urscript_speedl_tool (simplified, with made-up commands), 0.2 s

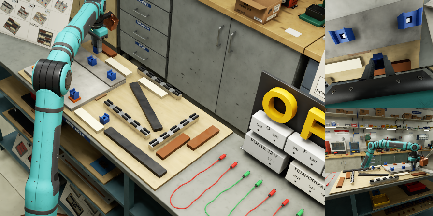R -245 1197 1771, 0 100 0, -71 0 71, 25. Camera 2119, 3 66 75, 100 -5 0

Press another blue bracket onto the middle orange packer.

speedl(in_tool([0.073, -0.015, -0.115, 0.00, 0.00, -0.61]), a=5)
rq_move(255)
